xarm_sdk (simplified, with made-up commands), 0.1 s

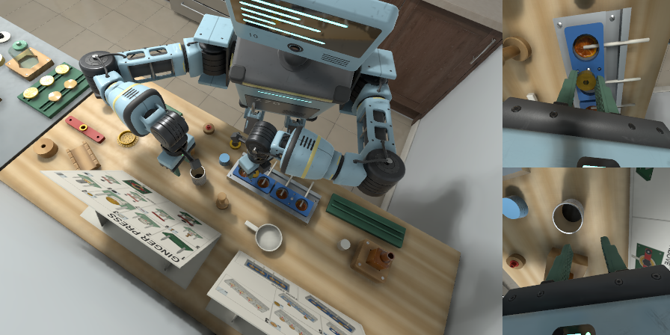R 406 -277 103, 0 0 -100, 94 -33 0, 46. L 365 -46 81, 1 0 -100, -77 64 0, 29. Base. Camera 752 -49 888, -45 -1 -89, -19 98 8
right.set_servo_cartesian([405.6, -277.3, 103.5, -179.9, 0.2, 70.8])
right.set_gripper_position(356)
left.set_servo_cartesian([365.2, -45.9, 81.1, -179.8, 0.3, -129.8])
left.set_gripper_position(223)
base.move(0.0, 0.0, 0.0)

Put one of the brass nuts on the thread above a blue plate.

right.set_servo_cartesian([405.7, -276.9, 103.1, -179.9, 0.3, 70.8])
left.set_servo_cartesian([365.8, -46.1, 72.0, -179.9, 0.4, -128.4])
left.set_gripper_position(0)
base.move(-0.2, 0.0, 0.0)
